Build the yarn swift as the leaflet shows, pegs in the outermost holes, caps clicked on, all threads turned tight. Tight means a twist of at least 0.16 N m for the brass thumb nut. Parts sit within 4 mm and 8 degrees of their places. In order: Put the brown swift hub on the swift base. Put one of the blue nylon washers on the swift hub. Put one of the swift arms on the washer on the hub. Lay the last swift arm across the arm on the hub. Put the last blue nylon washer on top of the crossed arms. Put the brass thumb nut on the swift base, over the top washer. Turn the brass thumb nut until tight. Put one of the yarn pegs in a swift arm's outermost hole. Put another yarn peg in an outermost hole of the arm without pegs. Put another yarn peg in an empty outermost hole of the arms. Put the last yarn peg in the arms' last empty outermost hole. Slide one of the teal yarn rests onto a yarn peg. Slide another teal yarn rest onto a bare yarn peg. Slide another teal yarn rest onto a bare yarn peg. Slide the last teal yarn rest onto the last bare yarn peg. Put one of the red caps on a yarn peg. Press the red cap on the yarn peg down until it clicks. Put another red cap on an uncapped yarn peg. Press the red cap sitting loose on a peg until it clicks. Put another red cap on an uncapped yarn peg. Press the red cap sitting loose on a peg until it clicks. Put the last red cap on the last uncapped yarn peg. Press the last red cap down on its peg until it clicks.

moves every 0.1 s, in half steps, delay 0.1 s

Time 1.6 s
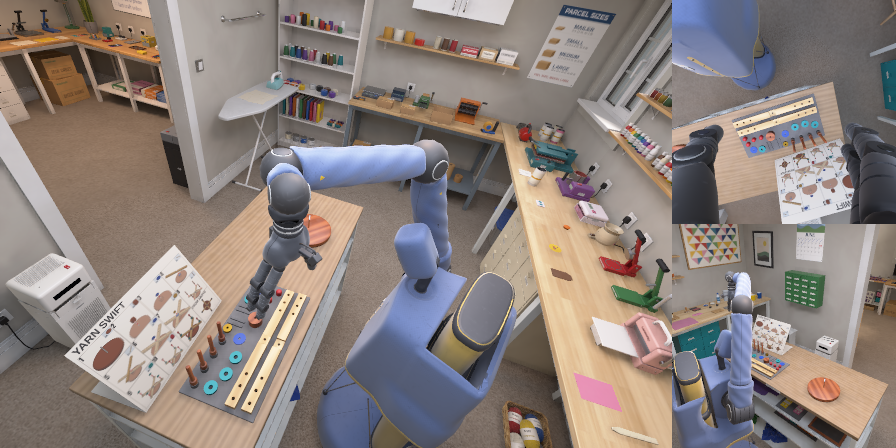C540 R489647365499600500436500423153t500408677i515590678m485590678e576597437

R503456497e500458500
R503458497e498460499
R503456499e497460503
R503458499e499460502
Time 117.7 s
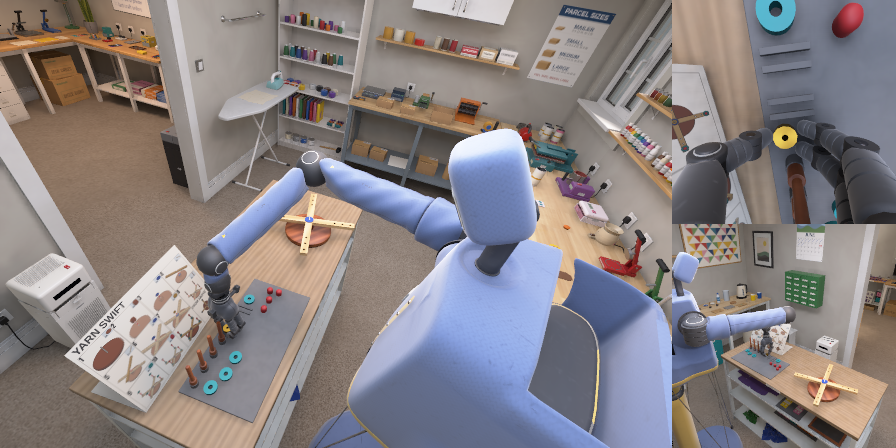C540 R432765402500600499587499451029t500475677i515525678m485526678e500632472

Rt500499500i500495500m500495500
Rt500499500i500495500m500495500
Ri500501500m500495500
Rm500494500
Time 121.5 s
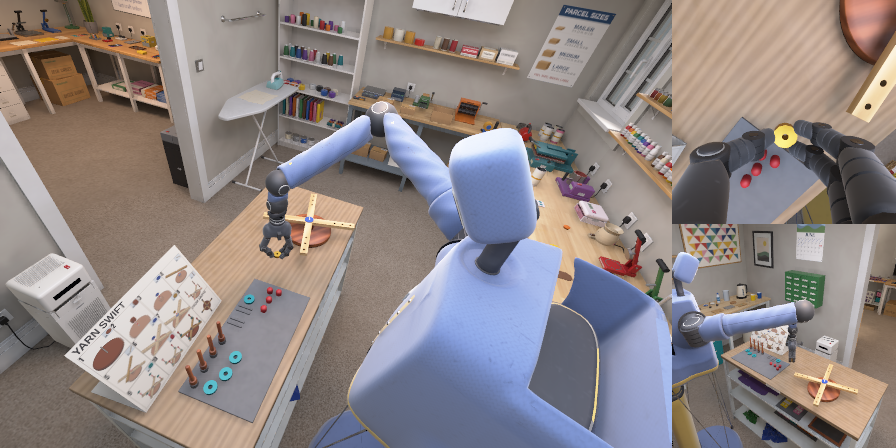C540 R471738480500600499592500538019t500478676i515521678m485517678e560598514

R547480591500466500500e577510528
R549480590500466500500e576512525
R550482588503468499500e566506519
R547478589503468499500e570514518
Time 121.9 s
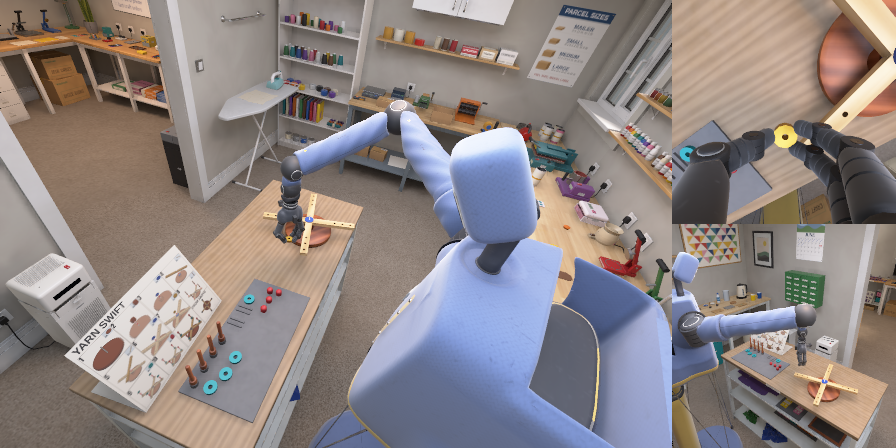C540 R481735501500600499580501560019t500478676i515521678m485517678e577598520

R547478589501468498500e567518517
R549480590501470498500e558504511
R547482589502470501500e550492506
R546484586502472501500e546492504
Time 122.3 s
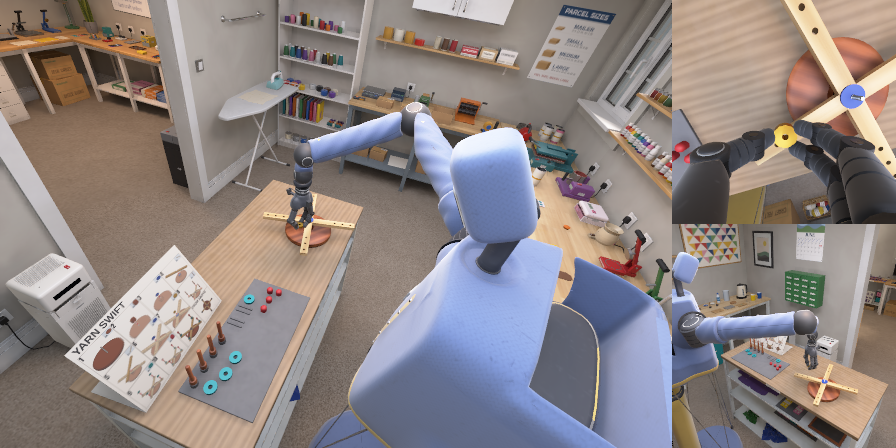C540 R492731521500600500563500577019t500478676i515521678m485517678e591599523

R545488579501476498500e533498503
R537494572501480498500
R531508556501488498500e519522506
R525516545502494501500e520536508
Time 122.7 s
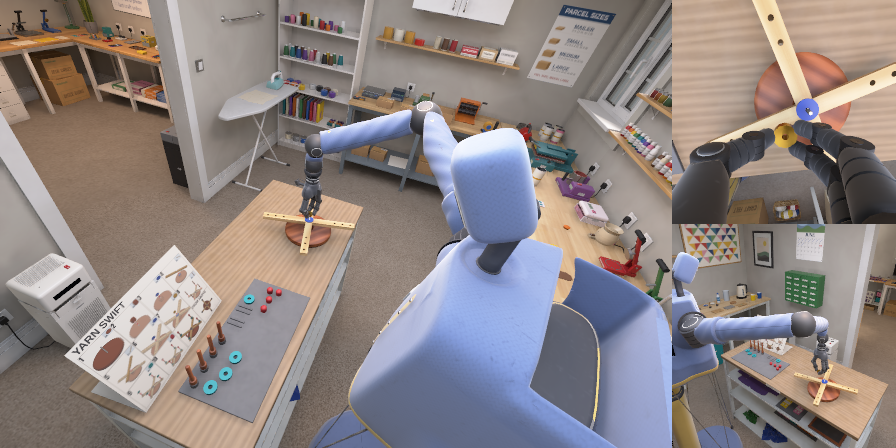C540 R500730539500600499549501587019t500478676i515521678m485517678e598599524

R517520527e512536507
R508520512
R502514501
R501506498
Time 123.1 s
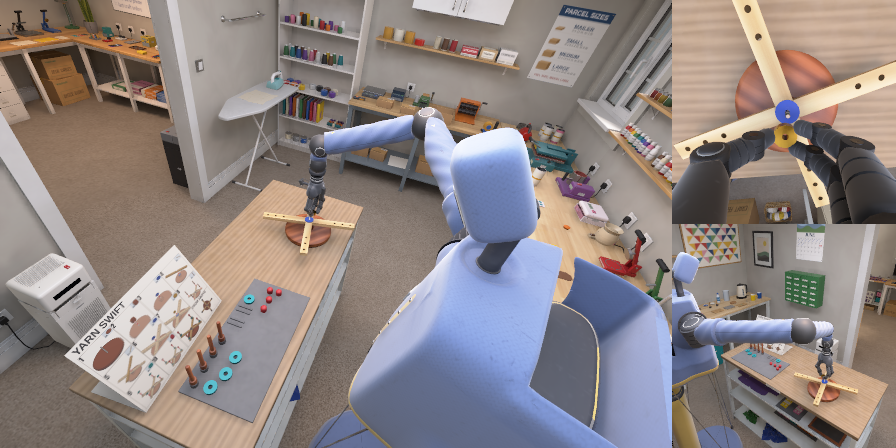C540 R503734545500600499547501588019t500478676i515521678m485517678e600604525

hold
hold
hold
hold
hold
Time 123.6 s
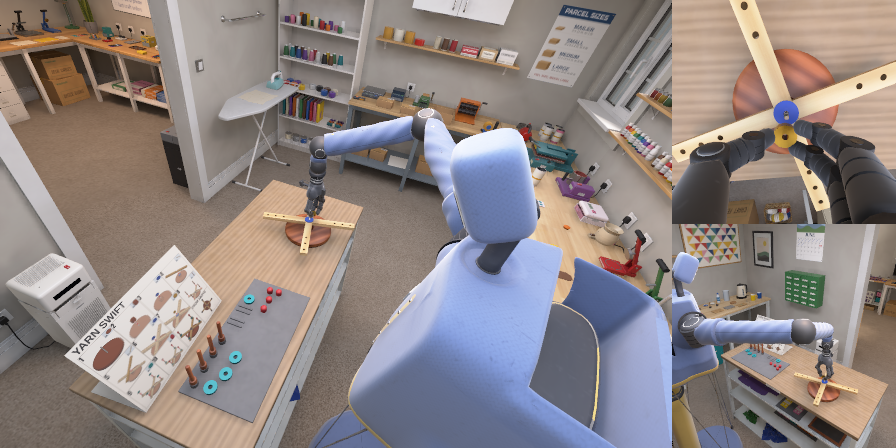C540 R503736545500600500548500588019t500478676i515521678m485517678e601604525

R500496496
hold
hold
R502496496500498500500
hold
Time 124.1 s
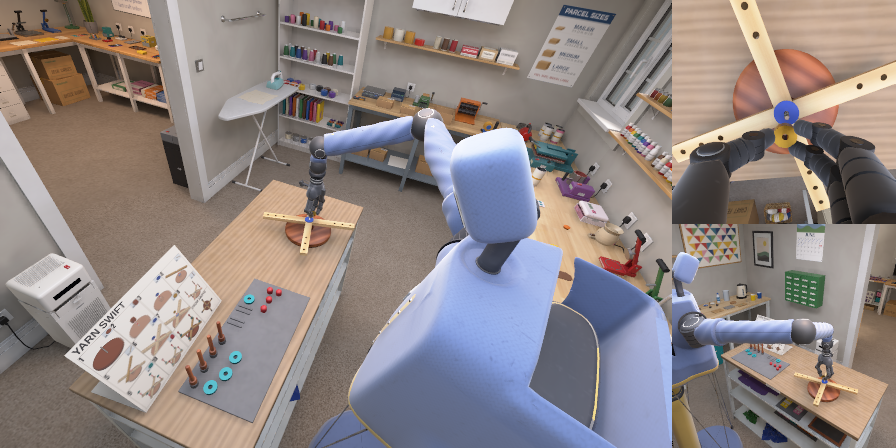C540 R503736545500600500548500588019t500478676i515521678m485517678e600604525

hold
R499496497t500518493i500485495m500486495
hold
hold
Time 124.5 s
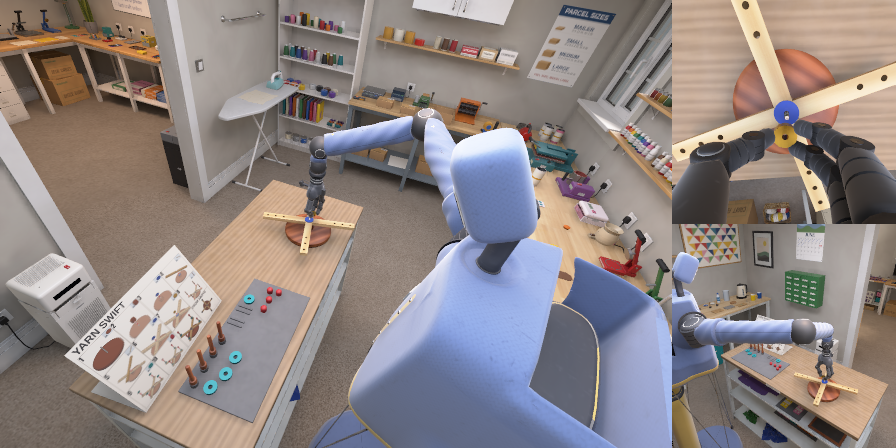C540 R503736545500600500547500588019t500478676i515521678m485517678e600604525

hold
R498498499
R495500502
R487506505502500501500
R484508506
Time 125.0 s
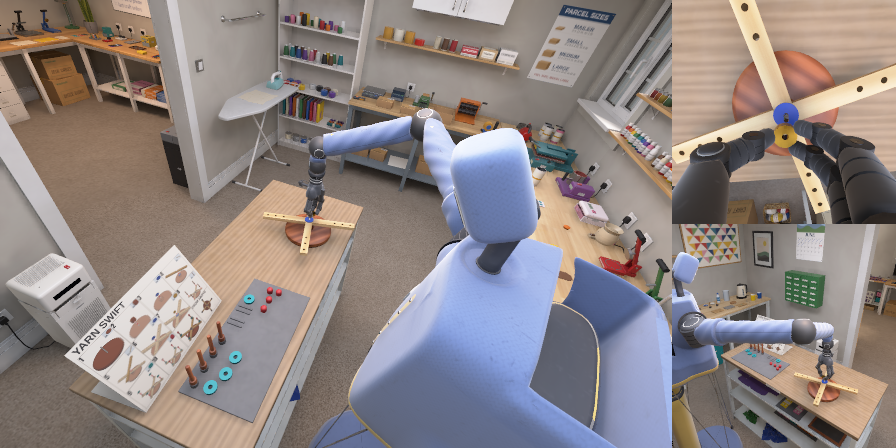C540 R502736546500600500547500588019t500478676i515521678m485517678e600605525

R487506505503500499500
R490502502
R496500498502500501500
R499500497
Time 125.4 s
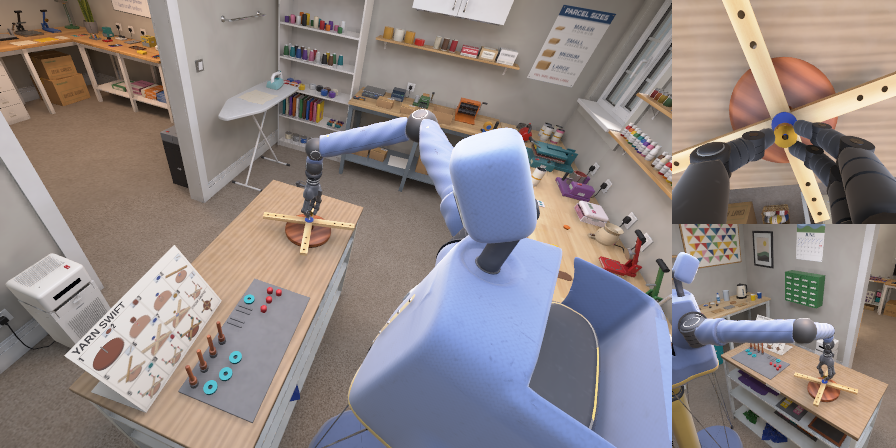C540 R499738547500600501547499588019t500478676i515521678m485517678e596606524

R502502496
R502504496
R499504497
R499504497
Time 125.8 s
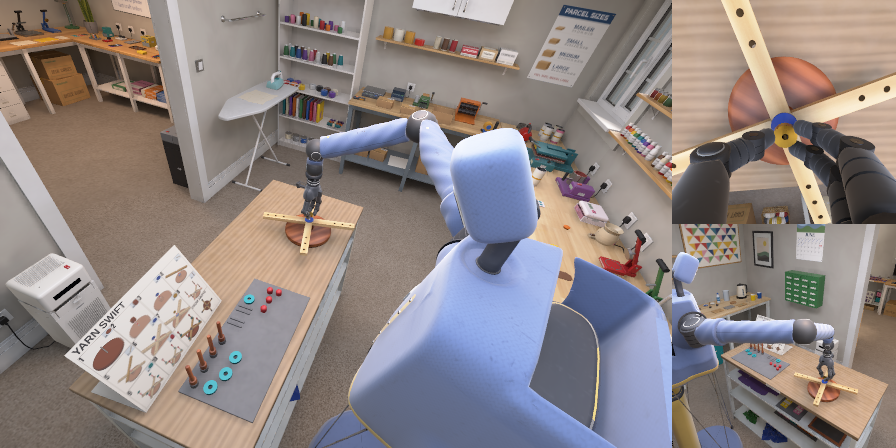C540 R500740547500600501547499588019t500478676i515521678m485517678e596607525

hold
hold
hold
hold
R502506496
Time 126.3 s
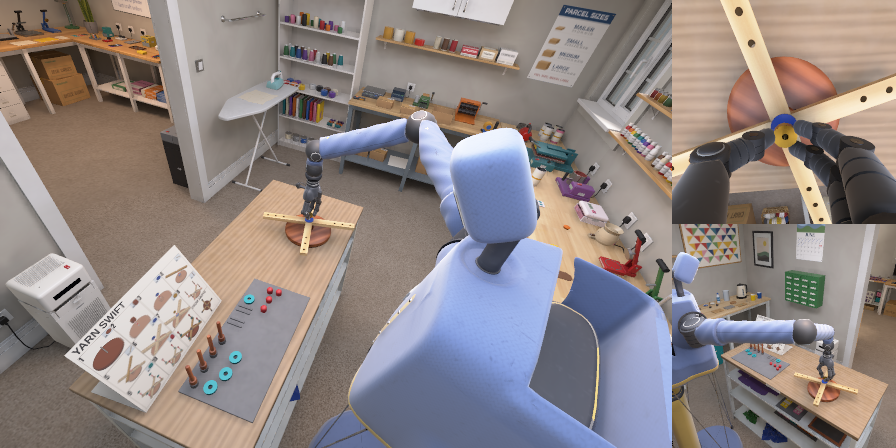C540 R500741547500600501547499588019t500478676i515521678m485517678e596607525

R502514496
R500516496
R499510497
hold
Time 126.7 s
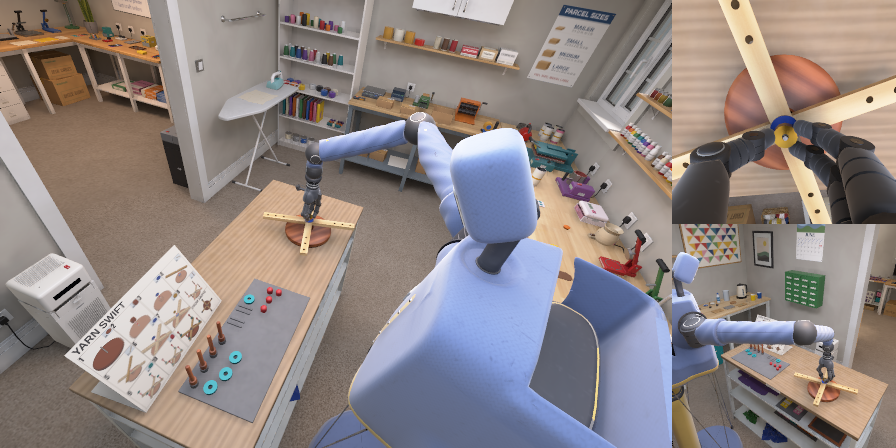C540 R500744547500600501547499588019t500478676i515521678m485517678e595609525

hold
R499500497498544499500
R499498497497586501500
R499498497499598502500i500484494e503528503
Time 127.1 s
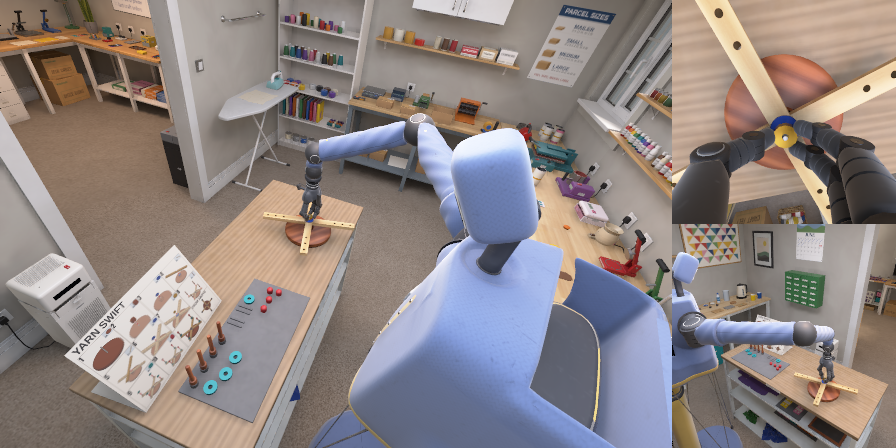C540 R499744547500600500572500570019t500478676i515521678m485517678e596612525

R499498497500600500500
R497498497500600500500
R497498497500598500500
R499498497500596500500e499526502
